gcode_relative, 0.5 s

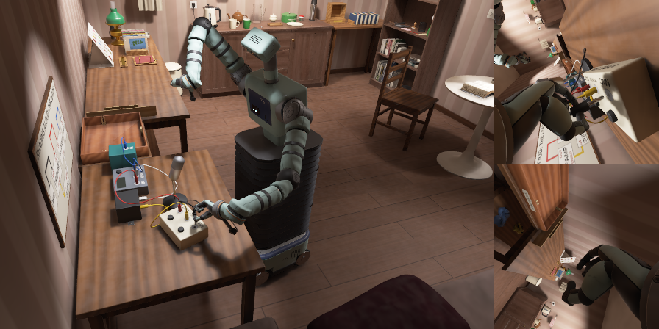R 370 -326 326, -57 -69 -44, 76 -65 4, 16, tips 14 20 91, 14 59 92, 5 36 62. L 638 364 113, 82 -35 -45, 37 93 -3, 4, tips 16 -27 90, 16 -48 92, 5 -38 52. Base. Camera 1014 1300 998, -45 -70 -55, -85 52 4

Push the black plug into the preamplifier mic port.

T1 G91 G1 X0.0 Y0.0 Z0.0 A0.0 B0.0 C0.0 S15.5
T2 G91 G1 X2.1 Y-1.5 Z-4.7 A-1.9 B-0.3 C0.0 S0.0
